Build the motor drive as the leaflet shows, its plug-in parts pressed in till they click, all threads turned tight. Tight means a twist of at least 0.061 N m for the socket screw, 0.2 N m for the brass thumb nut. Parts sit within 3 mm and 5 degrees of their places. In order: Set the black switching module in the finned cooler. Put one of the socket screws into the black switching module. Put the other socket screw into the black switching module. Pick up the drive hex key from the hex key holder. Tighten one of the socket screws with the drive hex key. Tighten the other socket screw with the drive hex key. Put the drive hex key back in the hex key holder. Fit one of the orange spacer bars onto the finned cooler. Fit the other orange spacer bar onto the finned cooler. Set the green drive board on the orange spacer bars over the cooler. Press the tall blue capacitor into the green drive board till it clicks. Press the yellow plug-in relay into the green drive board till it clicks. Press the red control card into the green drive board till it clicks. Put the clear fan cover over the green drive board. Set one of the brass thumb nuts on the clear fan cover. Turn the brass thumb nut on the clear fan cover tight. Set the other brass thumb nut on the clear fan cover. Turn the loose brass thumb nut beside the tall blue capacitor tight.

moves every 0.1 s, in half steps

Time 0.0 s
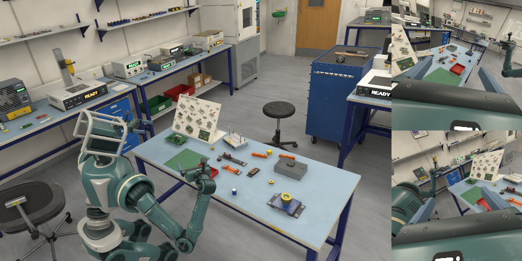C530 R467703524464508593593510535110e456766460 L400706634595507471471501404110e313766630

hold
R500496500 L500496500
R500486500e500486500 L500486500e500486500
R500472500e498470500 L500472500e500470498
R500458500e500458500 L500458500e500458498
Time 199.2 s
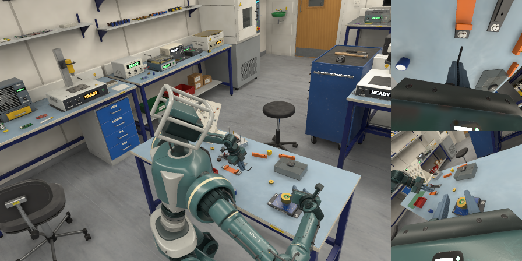C530 R590729490508531595593533481036e541707378 L539759572531595502574474562003e455709608

L424526580495482536500
L434522570495486532500
L447518558497488526500
L463512541498492518500
L474508527500494512500
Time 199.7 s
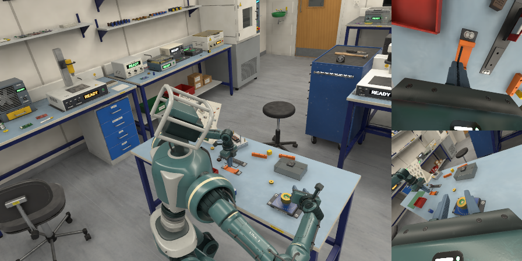C530 R590729490508531595593533481036e541707378 L522764590504600500569498572003e447705611

L487504514
hold
hold
hold
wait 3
L500516502
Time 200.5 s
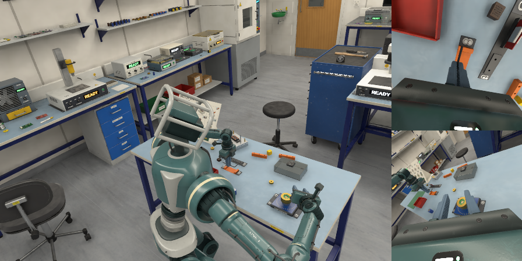C530 R590729490508531595593533481036e541707378 L520765593500600500568500574003e447705611

L500532502
L498536502502500500500
L498528502
L500520502
L500516500
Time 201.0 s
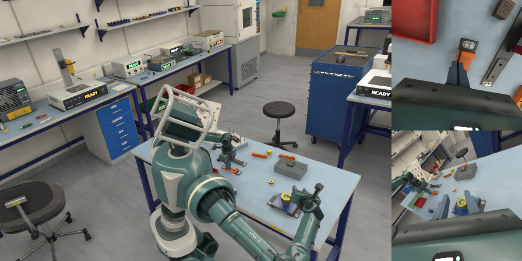C530 R590729490508531595593533481036e541707378 L519773594500600501568500574003e447707610

L500510500
L500504500
hold
hold
L500500500
L500502500
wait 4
L500500500500500500513
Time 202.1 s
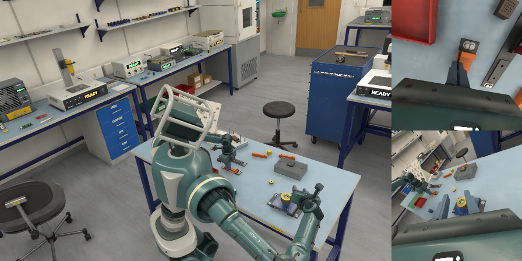C530 R590729490508531595593533481036e541707378 L519774593500600501568499574003e447708610

hold
hold
hold
L500496500
L500484500
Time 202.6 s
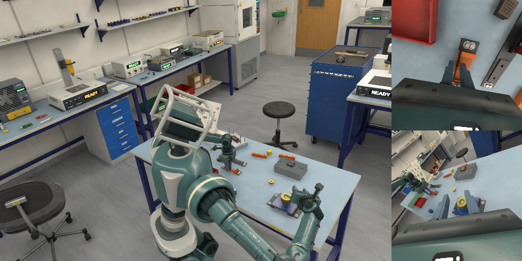C530 R590729490508531595593533481036e541707378 L519773593500600501568500573016e447708610

L500468500
L500458500e503478507
L500456500
L500464500
L500476500
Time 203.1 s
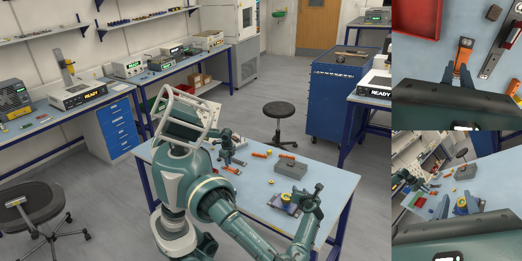C530 R590729490508531595593533481036e541707378 L519764593500600501568499574016e447704611

L500488500
hold
hold
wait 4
L511500506504508501505
L522500513508516502515
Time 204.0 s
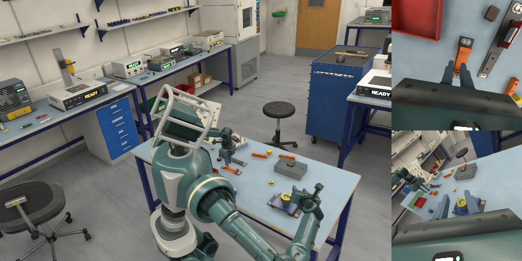C530 R590729490508531595593533481036e541707378 L520763594500600502569499572019e447703611

L537500520516526503500
L548500524522534502516
L557498530526542503500
L561500533528544504516
L563500533528546504500
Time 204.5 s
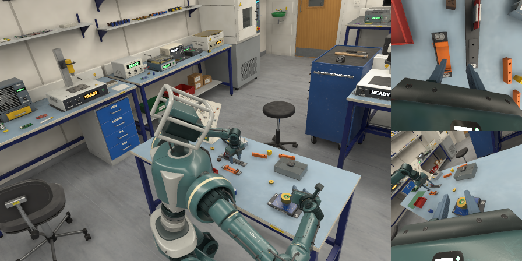C530 R590729490508531595593533481036e541707378 L532763601500598521588490546053e460705609

L565498532528546504515
L565498532528546504500
L565498532528544504515
L565498532528544504500
L565498530528546504516
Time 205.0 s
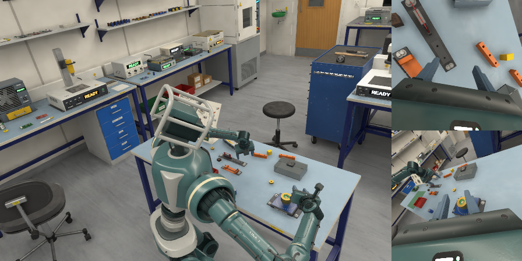C530 R590729490508531595593533481036e541707378 L549762609509590542599488504080e472705605

L565496530528546504500
L565496530528544504513
L562496527526542503500
L554498523522538502506
L545498520518532502500
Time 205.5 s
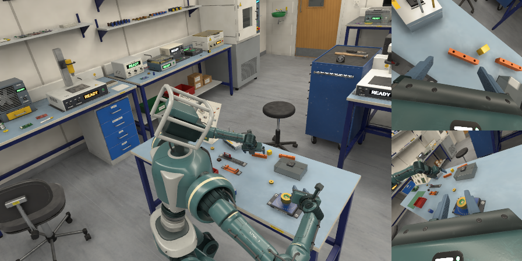C530 R590729490508531595593533481036e541707378 L566761616525579556593496464108e480704602

L536498516514524501500
L525500509510516500500
L515500505506510501500
L507500504504506501500
hold
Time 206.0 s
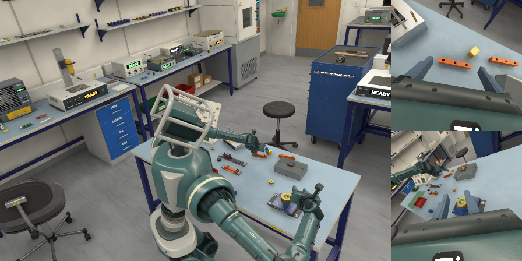C530 R590729490508531595593533481036e541707378 L572761619532574559587501451108e482704601

hold
hold
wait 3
L502518509
L505536517500498498500
L506546520
